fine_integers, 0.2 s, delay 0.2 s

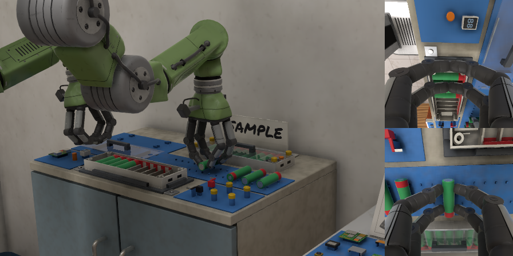R 512 -128 28, 0 0 -100, 1 100 0, 12, tips 18 -14 146, 18 14 146, -18 14 146, -18 -14 146. L 404 123 48, 0 -18 -98, 100 -1 0, 0, tips 18 6 130, 18 -5 130, -18 -6 130, -18 6 130. Base. Camera -505 -939 427, 74 63 -24, 64 -77 -4
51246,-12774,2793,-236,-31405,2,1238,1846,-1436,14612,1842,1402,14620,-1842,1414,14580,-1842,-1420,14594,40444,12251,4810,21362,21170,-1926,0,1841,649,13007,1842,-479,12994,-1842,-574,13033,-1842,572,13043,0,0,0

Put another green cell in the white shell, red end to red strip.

47456,-8471,6245,-227,-31406,9,12,1846,-474,14259,1842,-114,13995,-1842,-2,14007,-1842,-26,14056,40419,12933,4732,21412,21221,-1863,0,1841,577,12928,1842,-366,12910,-1842,-381,12847,-1842,378,12855,-13,4,1
